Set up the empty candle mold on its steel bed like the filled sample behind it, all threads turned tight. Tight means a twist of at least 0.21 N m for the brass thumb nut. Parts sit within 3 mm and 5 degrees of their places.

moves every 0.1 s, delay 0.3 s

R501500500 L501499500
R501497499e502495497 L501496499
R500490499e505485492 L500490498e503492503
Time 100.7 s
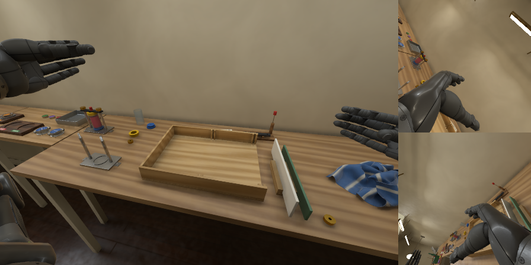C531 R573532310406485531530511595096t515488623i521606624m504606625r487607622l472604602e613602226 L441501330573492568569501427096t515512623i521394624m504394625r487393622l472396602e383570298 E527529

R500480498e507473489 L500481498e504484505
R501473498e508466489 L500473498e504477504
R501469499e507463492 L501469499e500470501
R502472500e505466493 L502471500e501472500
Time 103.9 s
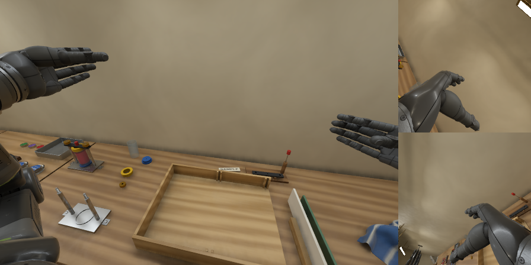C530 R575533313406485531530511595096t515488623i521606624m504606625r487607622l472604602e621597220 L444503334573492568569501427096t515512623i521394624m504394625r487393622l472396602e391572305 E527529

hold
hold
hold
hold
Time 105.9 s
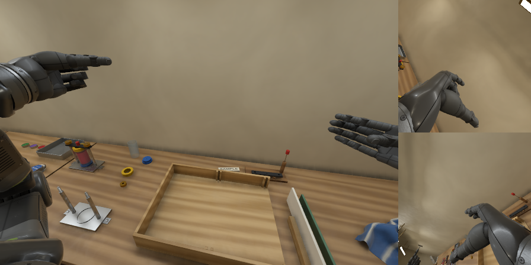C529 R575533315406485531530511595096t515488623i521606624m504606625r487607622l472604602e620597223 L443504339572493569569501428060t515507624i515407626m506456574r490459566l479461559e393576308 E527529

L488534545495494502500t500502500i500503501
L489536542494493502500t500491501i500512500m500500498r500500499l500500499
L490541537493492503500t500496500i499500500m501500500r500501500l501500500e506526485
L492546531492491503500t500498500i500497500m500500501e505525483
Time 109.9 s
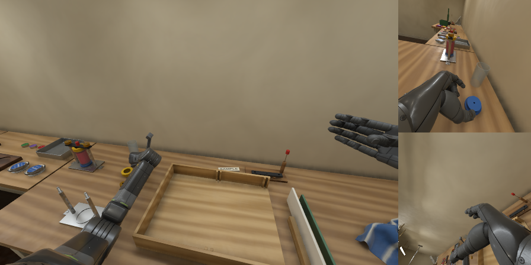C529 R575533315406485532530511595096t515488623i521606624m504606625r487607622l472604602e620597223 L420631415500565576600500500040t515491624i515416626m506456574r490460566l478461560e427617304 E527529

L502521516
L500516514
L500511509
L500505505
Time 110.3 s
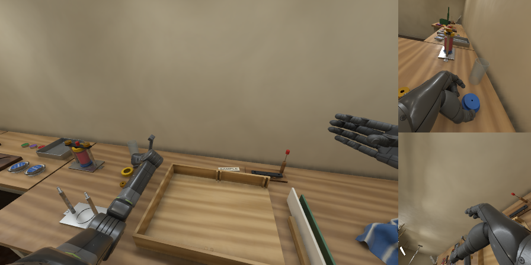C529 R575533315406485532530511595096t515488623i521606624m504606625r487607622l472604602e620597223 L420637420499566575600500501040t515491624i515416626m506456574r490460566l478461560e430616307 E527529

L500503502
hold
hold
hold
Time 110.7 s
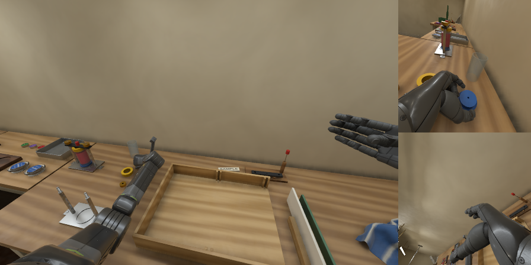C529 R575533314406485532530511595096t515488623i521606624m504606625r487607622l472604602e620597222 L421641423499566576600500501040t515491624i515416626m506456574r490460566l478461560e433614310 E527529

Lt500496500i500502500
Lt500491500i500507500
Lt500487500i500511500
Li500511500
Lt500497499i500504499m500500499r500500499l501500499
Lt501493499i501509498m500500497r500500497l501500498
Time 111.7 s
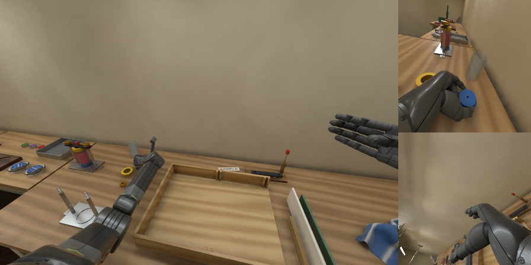C529 R575533314406485532530511595096t515488623i521606624m504606625r487607622l472604602e620597222 L420642424499566576600500501027t515483624i515424626m506456574r490460566l479461559e433614310 E527529

L500497499m500500497r500500497l500500498
L499489498m500500497r500500497l500500498
L498479495
L494469486500501499500t500486497i501515497m500500497r500499497l500499498e483502491
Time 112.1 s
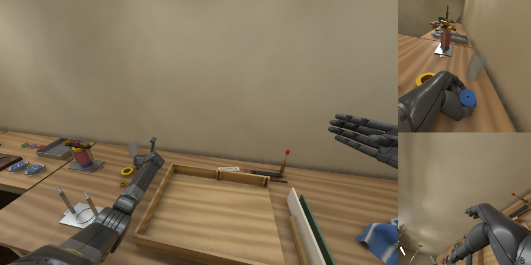C529 R575533314406485532530511595096t515488623i521606624m504606625r487607622l472604602e620597222 L420642424499566576600500501026t515481624i515425625m506456570r490460562l479461556e433614310 E527529

L490463475500502500500e474505484
L485460464500503500500t501486497m500500497e465508476
L482461457500504500500m500499498r499499499l500499499e462508470
L480465452500505500500e461506466
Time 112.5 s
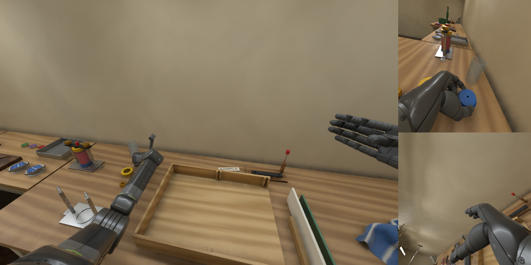C529 R575533314406485531530511595096t515488623i521606624m504606625r487607622l472604602e620597222 L420635422499566575600500501026t515481624i515425625m506456566r491460559l479461553e431614309 E527529

L479467450500505500500e461503464
L479470448500505500500r500499499l500499499e462502461
L479472448500506500500
L478473447500506500500
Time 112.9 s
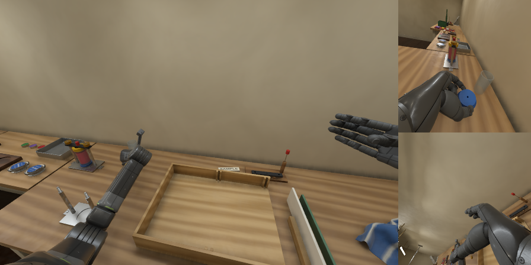C529 R575533314406485531530511595096t515488623i521606624m504606625r487607622l472604602e620597223 L414621407503566575600500496026t515481624i515425625m506455563r490459557l478459552e417617298 E527529

L477475447500506500500
L477477445500505500500e478501453
L476479445500505500500e482501451
L475481445500505500500e488502450
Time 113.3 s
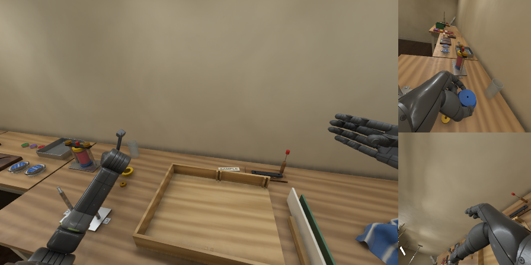C529 R575533315406485531530511595096t515488623i521606624m504606625r487607622l472604602e620597223 L406611388509565575599500488026t515481624i515425625m506455563r490458556l478458551e404618283 E527529

L474485445500505500500e495504448
L472489445500505500500e499504446
L472494446500505500500e505504444
L478506448500504500500e514506441
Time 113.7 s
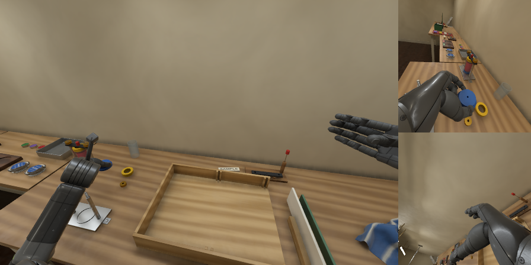C529 R575533315406485531530511595096t515488623i521606624m504606625r487607622l472604602e620597223 L397603367514565574598500481026t515481624i515425625m506455563r490458556l478458551e397618265 E527529

L486519452500503500500
L494538468
L499551486
L502561498e537514474
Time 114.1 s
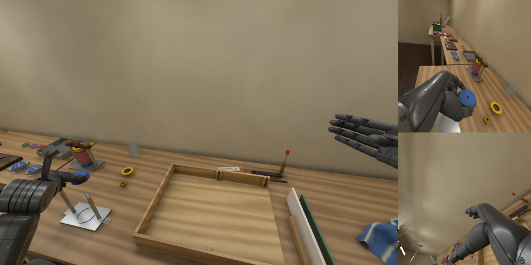C529 R575533315406485531530511595096t515488623i521606624m504606625r487607622l472604602e620597223 L387601347520565573597499475026t515481624i515425625m506455563r490458556l478458551e399620244 E527529

L502559502e533511480
L501550501
L501537501
L501524500
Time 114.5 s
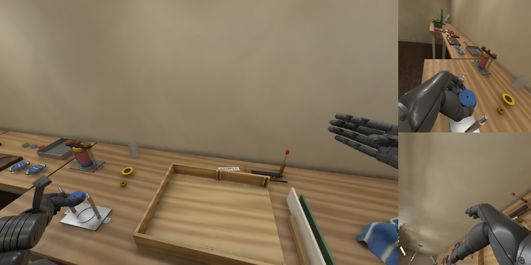C529 R575533315406485531530511595096t515488623i521606624m504606625r487607622l472604602e620597224 L386618338521565573596499473026t515481624i515425625m506455563r490458556l478458551e412625228 E527529

L501515500
L500507500
L500502501
hold
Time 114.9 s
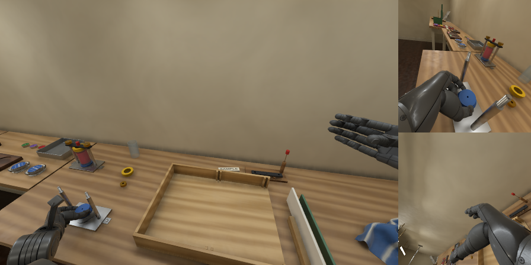C529 R575533315406485531530511595096t515488623i521606624m504606625r487607622l472604602e620597223 L386635338521565573596499473026t515481624i515425625m506455563r490458556l478458551e421628224 E527529

hold
hold
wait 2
Lt500485497r500499500
hold
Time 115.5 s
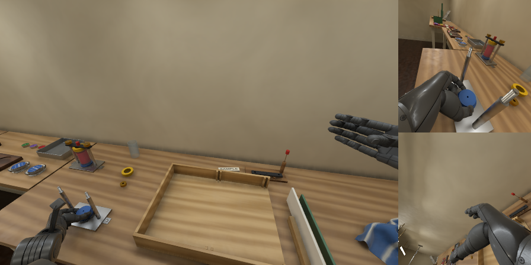C529 R575533315406485531530511595096t515488623i521606624m504606625r487607622l472604602e620597223 L386636338520565573596499474026t515481624i515425625m506455563r490458556l478458551e422628224 E527529

L501500502
hold
L501500502
hold
hold
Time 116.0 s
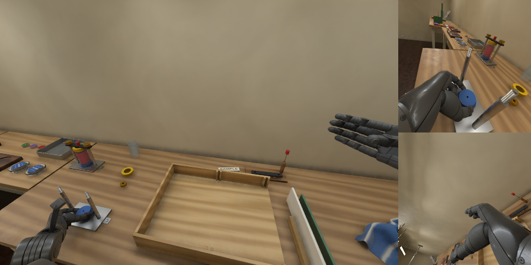C529 R575533315406485531530511595096t515488623i521606624m504606625r487607622l472604602e620597223 L386637339520565573596499474026t514481624i515425625m506455563r490457556l478458551e422628224 E527529

hold
L500500501
L500501502500500501500
L500502502
L500503501
L500504500
L501504500
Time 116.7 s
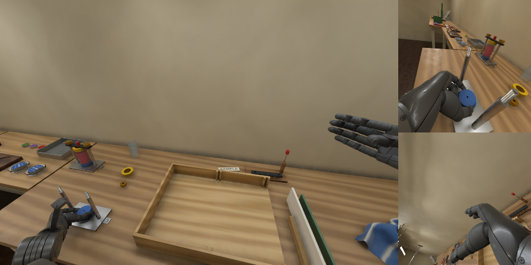C529 R575533315406485531530511595096t515488623i521606624m504606625r487607622l472604602e620597223 L386637339520565573596500474026t514481624i515425625m506455563r490457556l478458551e422629225 E527529

L501504500
L501504501
L500503501
hold
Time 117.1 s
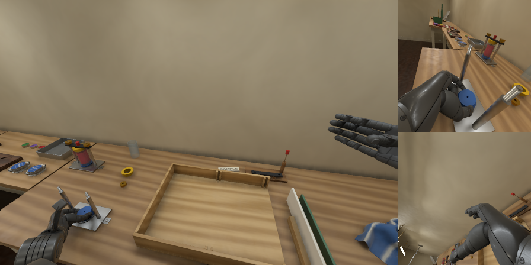C529 R575533315406485531530511595096t515488623i521606624m504606625r487607622l472604602e620597223 L386638339520565573596500474026t514481624i515425625m506455563r490457556l478458551e423629224 E527529

L500502500500500500500
hold
hold
L500500501
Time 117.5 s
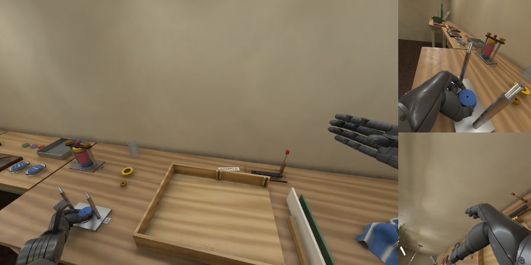C529 R575533315406485531530511595096t515488623i521606624m504606625r487607622l472604602e620597223 L386639339520565573596500474026t514481624i515425625m506455563r490457556l478458551e423629225 E527529

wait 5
L500499501t500492499i501508499
Lt500499500i500501500
L500498500t500501500i500499500
L500497499t500501500i500498500
L499495496t500502500i500498500
L499494495t500502500i500498500
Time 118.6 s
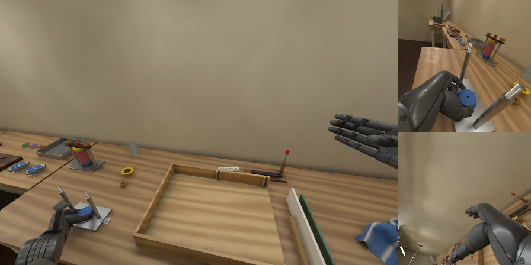C529 R575533315406485531530511595096t515488623i521606624m504606625r487607622l472604602e620597223 L386639339520565573596500473027t515482624i515424625m506455563r490457556l478458551e423629224 E527529

L499495496t500503500i500498500m500501502r500501502l500501501
Lm500501506r500503503l500502504
Lm500502507r500502506l500501503
Lm500501507r500500504l501501505
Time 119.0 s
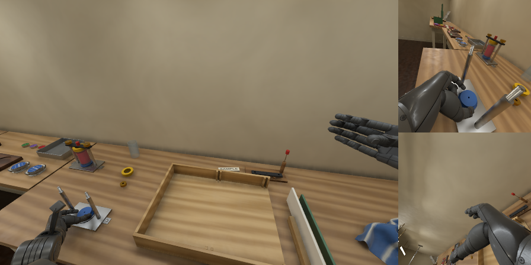C529 R575533315406485531530511595096t515488623i521606624m504606625r487607622l472604602e620597223 L385638337520565573596500474031t515484624i515422625m506455563r490457556l478458551e423628223 E527529

Lm500500505r500500503
L499495496t500505500i500495500m500499504r500500502l500500503
L497487488t500508500i500492500r500500502l500500502
L492475480r500500502l500500502
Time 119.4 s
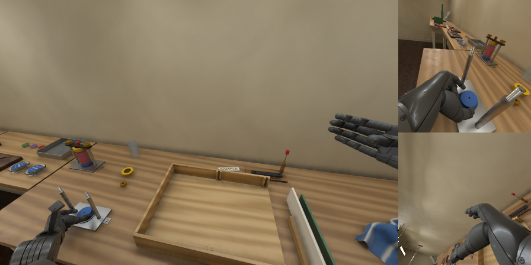C529 R575533315406485531530511595096t515488623i521606624m504606625r487607622l472604602e620597223 L385637337520565573596500474032t515486624i515421625m506457571r490459562l478460556e422628223 E527529

L487462476r500500502
L484452481r500500502
L483447491500499500500e463477498
L487446507499499500500r500501501l501501501e457480515
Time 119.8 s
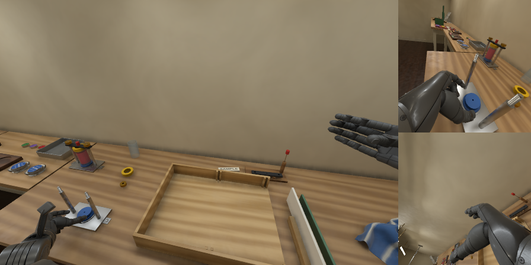C529 R575533315406485531530511595096t515488623i521606624m504606625r487607622l472604602e620597223 L383631332520565573596500474043t514493624i515413625m506456574r490459564l478460558e421626219 E527529

L493448521e454484532
L502452534e456487546
L508461542500499500500e461488555
L513467548e466487561
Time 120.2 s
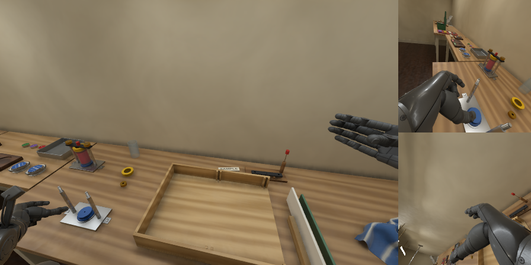C529 R575533315406485531530511595096t515488623i521606624m504606625r487607622l472604602e620597224 L377611330519566573597500475044t515494624i515413625m506456574r490460566l479461559e408617218 E527529

L515475552499499501500e470484563
L515481555499499501500e475481561
L514486557e480478559
L513491557500499500500e485476555
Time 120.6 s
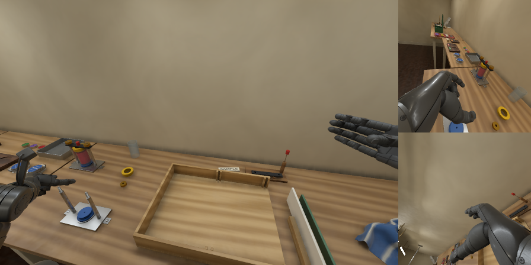C529 R575533315406485531530511595096t515488623i521606624m504606625r487607622l472604602e620597223 L380597345519566573597500475044t515494624i515413625m506456574r490460566l479461560e392612237 E527529

L513496557499499500500e489475552
L512499558e492473550
L512502558500499500500e494470547
L512505558500499500500e496466546
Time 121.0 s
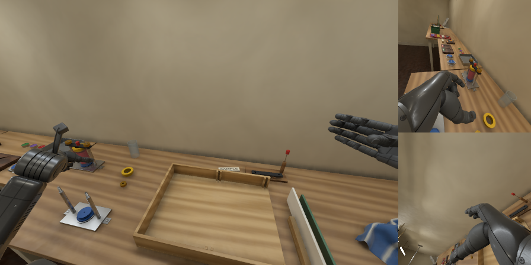C529 R575533315406485532530511595096t515488623i521606624m504606625r487607622l472604602e621597223 L385592367517567572597500477044t515494624i515413625m506456574r490460566l479461560e384604259 E527529

L513508558500499500500e498462544
L511510552e500461540
L509511542500499500500e502465533
L508510533
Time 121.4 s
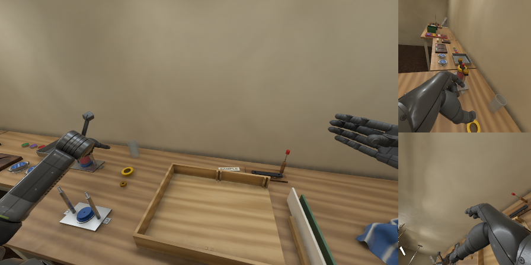C529 R575533315406485532530511595096t515488623i521606624m504606625r487607622l472604602e621597223 L389593387516567572598500478044t515494624i515413625m506456574r490460566l479461560e381593278 E527529

L507511530
L506513532500500500500e522514527
L508517535e532531530
L512520537
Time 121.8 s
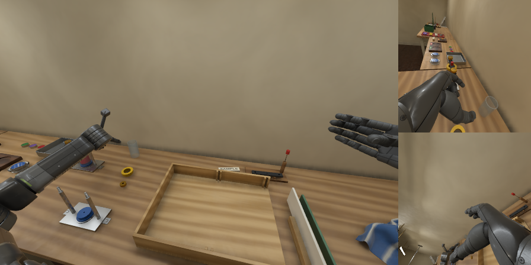C529 R575533315406485532530511595096t515488623i521606624m504606625r487607622l472604602e621596223 L392598406515568572598500480044t515494624i515413625m506456574r490460566l479461560e382579291 E527529

L512521536500500500500
L511521531
L509517523
L507512515
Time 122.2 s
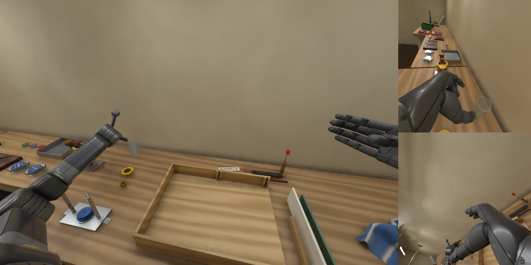C529 R575533315406485532530511595096t515488623i521606624m504606625r487607622l472604602e621596223 L394604419515568572598500480044t515494624i515413625m506456574r490460566l479461560e392586302 E527529

L504507508
L502504504
hold
hold
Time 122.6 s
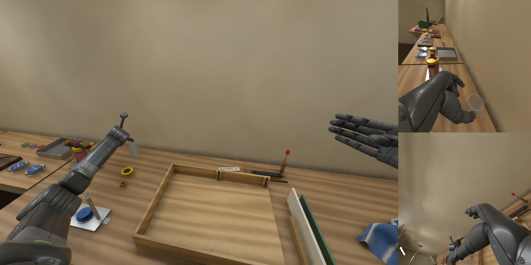C529 R575533314406485532530511595096t515488623i521606624m504606625r487607622l472604602e620596222 L396611428514568572598500480044t515494624i515413625m506456574r490460566l479461560e402590310 E527529

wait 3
L501498498
L501497497
L501497496
hold
hold
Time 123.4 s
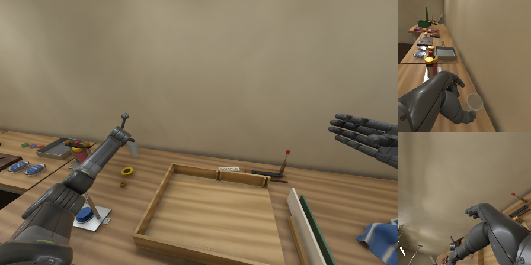C529 R575533315406485532530511595096t515488623i521606624m504606625r487607622l472604602e620596223 L396612429515568572598500480044t515494624i515413625m506456574r490460566l479461560e404591311 E527529

hold
L502505505
L503513512
L504520518
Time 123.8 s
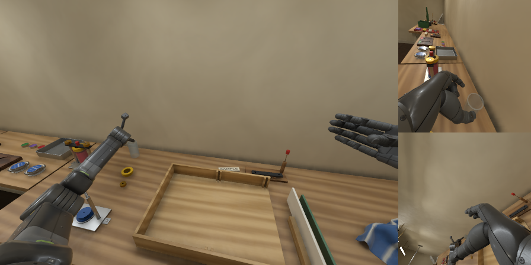C529 R575533315406485532530511595096t515488623i521606624m504606625r487607622l472604602e620596223 L396612428515568572598500480044t515494624i515413625m506456574r490460566l479461560e403591311 E527529

L504520519500500500500
L504516515
L503511509
L501505504
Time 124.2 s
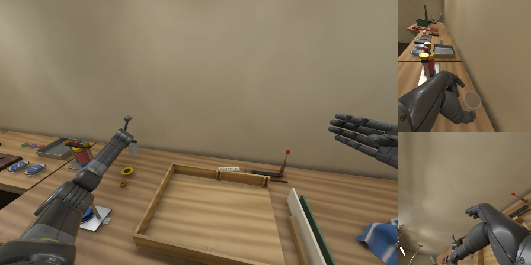C529 R575533315406485532530511595096t515488623i521606624m504606625r487607622l472604602e620596223 L397617433515568572598500480044t515494624i515413625m506456574r490460566l479461560e408592314 E527529

L501503502
hold
hold
hold
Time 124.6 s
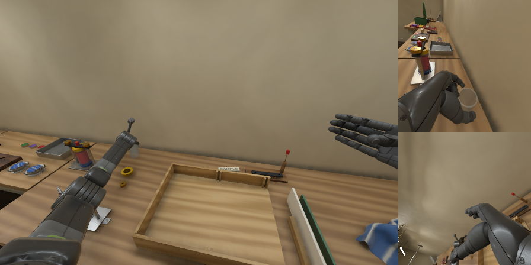C529 R575533314406485532530511595096t515488623i521606624m504606625r487607622l472604602e620596222 L398622437515568572598500480044t515494624i515413625m506456574r490460566l479461560e415592318 E527529

hold
Lt500497500i500502500
Lt500492500i500508500
Lt500488500i500512500
Lt500499500i500501500
Lt501496500i501504500m500500499r500499499l500500499
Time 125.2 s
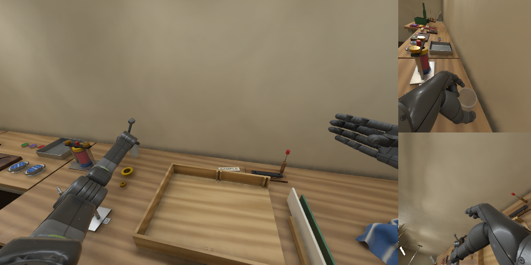C529 R575533314406485532530511595096t515488623i521606624m504606625r487607622l472604602e620596222 L398622438515568572598500480044t515493624i515413625m506456574r490460566l479461560e416592319 E527529

Lt501489499i501511499m500500497r500500497l500500498
Lt501482498i502518498l501500497
Lm500500497r500500497
L501497498t501481497i502518497m500500497r500500497l501499497
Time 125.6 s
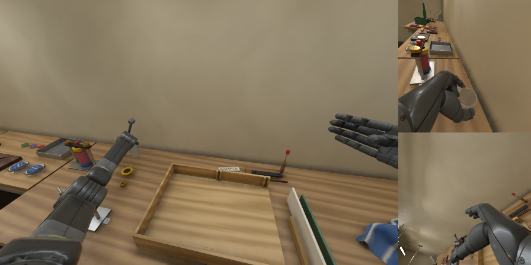C529 R575533314406485532530511595096t515488623i521606624m504606625r487607622l472604602e620596222 L398622438515568572598500480034t515487624i515420626m506456574r490460566l479461559e416592319 E527529

L501490497m500500497r500500497
L503482496m500500497r500500497l500500498
L509473490500502500500m500500497r500500497l500500498
L517470482500504500500
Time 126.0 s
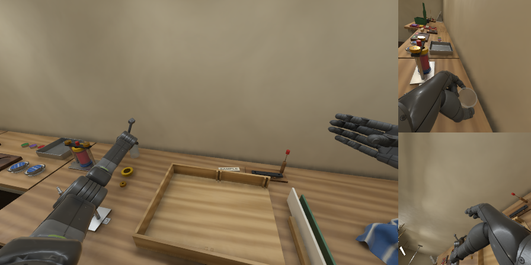C529 R575533314406485532530511595096t515488623i521606624m504606625r487607622l472604602e620596222 L398622438515568572598500480032t515486624i515421626m506456570r490460562l480461556e416592319 E527529

L524469475500507500500m500500497r500499497l500499498e472500481
L528471470500509500500e469497479
L530473468500511500500
L532476467500512500500m500499498r499499499l500499499
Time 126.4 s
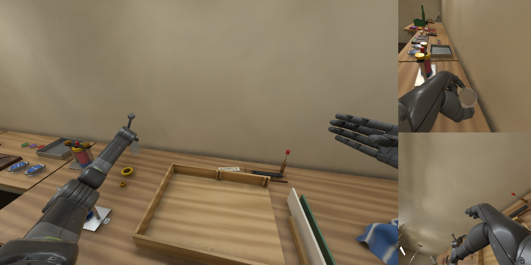C529 R575533314406485531530511595096t515488623i521606624m504606625r487607622l472604602e620596222 L402613433517568571597500477032t515485624i515421626m506456566r491460559l479460553e411592316 E527529

L533477467500512500500
L533477467500511500500
L530478469500510499500r500498499l500499499e481488487
L526481473499508499500e485488490
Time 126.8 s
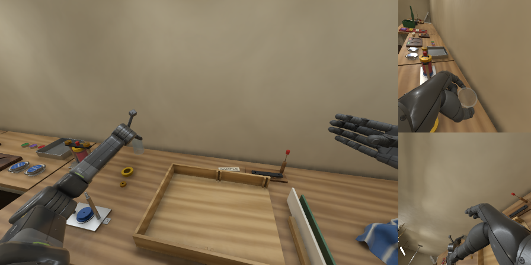C529 R575533314406485531530511595096t515488623i521606624m504606625r487607622l472604602e620597223 L413605423525568569594500466032t515485624i515421626m506456564r490459557l479460552e400591308 E527529

L519485480
L513489486500502500500
L507493493
hold
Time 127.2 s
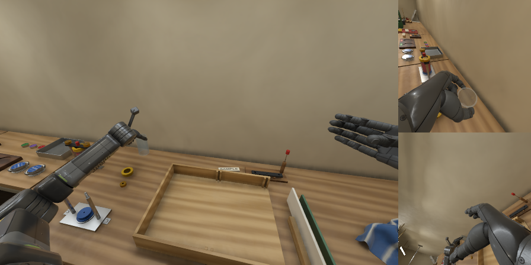C529 R575533315406485531530511595096t515488623i521606624m504606625r487607622l472604602e620597223 L425597411534568564588500453032t515485624i515421626m506455563r490457556l478458551e393587303 E527529

hold
hold
hold
hold
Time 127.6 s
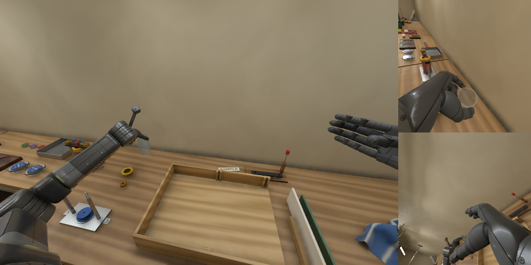C529 R575534315406485531530511595096t515488623i521606624m504606625r487607622l472604602e620597223 L428595408535568564588500452032t515485624i515421626m506455563r490457556l478458551e392586302 E527529

B500500503
B500500513
B501500528
B501500544
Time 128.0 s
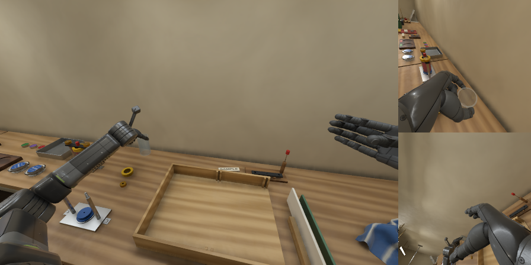C529 R575534315406485532530511595096t515488623i521606624m504606625r487607622l472604602e620597223 L428595409535568564588500452032t515485624i515421626m506455563r490457556l478458551e392586302 E527529

B501500556
B501501566
B502501573
B502501576
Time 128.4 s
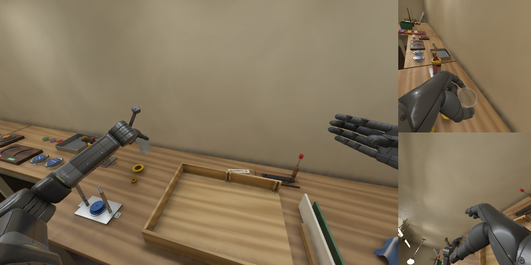C529 R575534315406485532530511595096t515488623i521606624m504606625r487607622l472604602e620597220 L428595409535568564588500452032t515485624i515421626m506455563r490457556l478458551e393586305 E527529

B502500577
Lt502481497 B502500572
B501500567
B501500557
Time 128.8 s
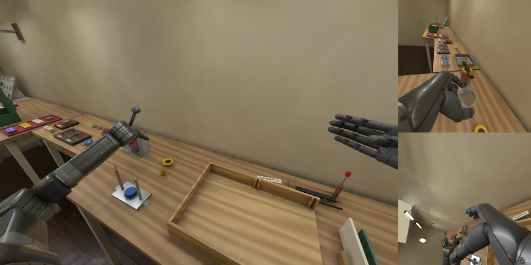C529 R575534315406485531530511595096t515488623i521606624m504606625r487607622l472604602e620597219 L428595409535568564588500452032t515485624i515421626m506455563r490457556l478458551e394586305 E527529

B501500545
B501500531
B500501515
hold
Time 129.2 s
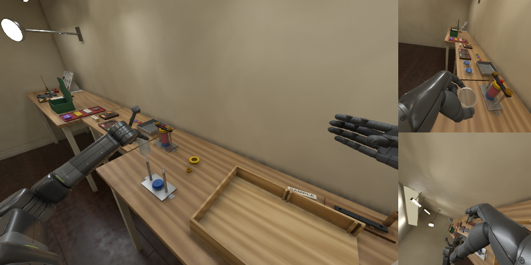C529 R575534315406485531530511595096t515488623i521606624m504606625r487607622l472604602e620597220 L428595409535568564588500452032t515485624i515421626m506455563r490457556l478458551e393586304 E527529

hold
hold
hold
L501500490500501500500
